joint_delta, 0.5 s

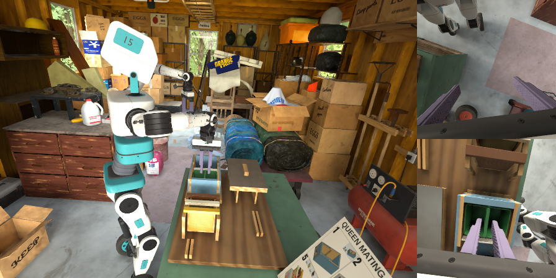R joints 7 108 -7 128 105 -79 -27, 312 -381 157, 0 1 -100, -88 48 0, 24. L joints 139 37 -126 100 -54 82 -131, 439 199 267, 0 0 -100, 0 100 0, 128. Torso joints 394. Base. Camera -101 -1201 689, 42 83 -37, 90 -44 5

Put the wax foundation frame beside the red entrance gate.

R647566366481560497596504 B500500500
